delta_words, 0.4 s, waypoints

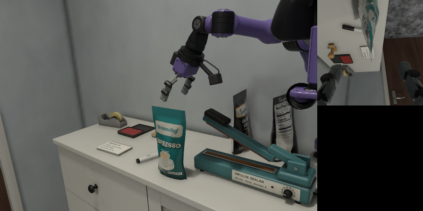R 32 149 673, -37 87 32, -66 0 -75, 82. Camera 401, -2 25 97, 100 7 0

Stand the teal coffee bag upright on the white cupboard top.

R left 6 down 5 away 3 tipaway 1 tipleft 1
